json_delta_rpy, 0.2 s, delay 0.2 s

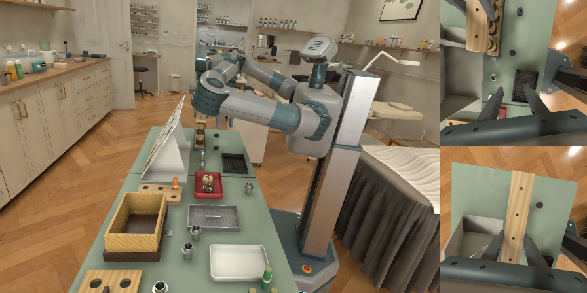R 589 -48 166, 0 0 -100, -97 -26 0, 50. L 437 104 186, 0 0 -100, -87 -50 0, 56. Base. Camera 276 1200 580, 14 -90 -42, -98 -19 9

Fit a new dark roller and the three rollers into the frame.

{"right": {"position": {"x": 0.1, "y": -0.2, "z": -4.6}, "grip": 0.31}}
